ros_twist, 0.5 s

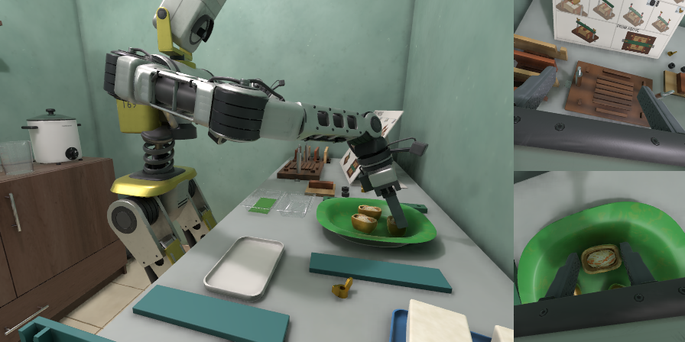R 627 -137 44, 42 -5 -91, -11 -99 0, 55. L 314 501 248, 76 -4 -65, -4 -100 1, 110. Base. Camera 454 -725 275, -24 94 -23, 97 24 -1

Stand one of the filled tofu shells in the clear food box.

right_twist: {linear: {x: -0.049, y: 0.013, z: 0.115}, angular: {x: 0.00, y: 0.00, z: 0.24}}
right_gripper: {position: 0.055}
left_twist: {linear: {x: 0.000, y: 0.000, z: 0.000}, angular: {x: 0.00, y: 0.00, z: 0.00}}
left_gripper: {position: 0.110}
cmd_vel: {linear: {x: 0.000, y: 0.000}, angular: {z: 0.000}}
